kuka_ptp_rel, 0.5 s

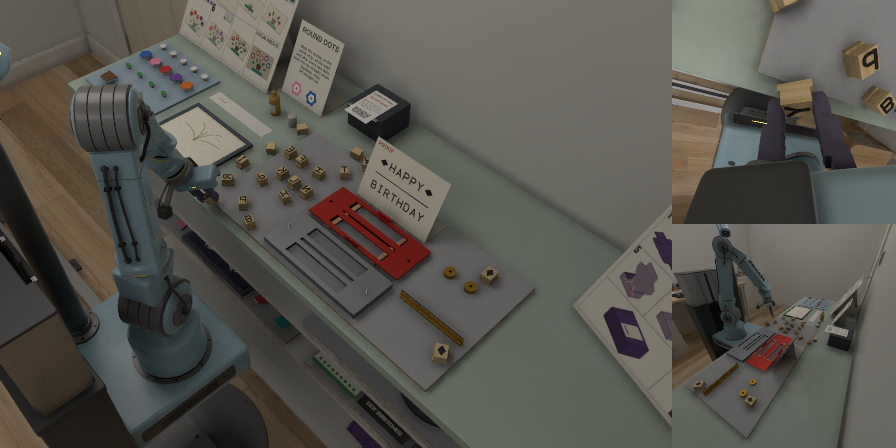R joints -26 2 27 143 -55 42 41, 300 184 38, 39 -15 -91, 54 -77 35, 23. Torso joints 342. Camera -190 -774 1087, 46 49 -74, 73 -68 0

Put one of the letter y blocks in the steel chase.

PTP_REL {A1 8.58, A2 -4.10, A3 -8.34, A4 -9.72, A5 19.77, A6 21.43, A7 -9.86}
GRIP(12.9)
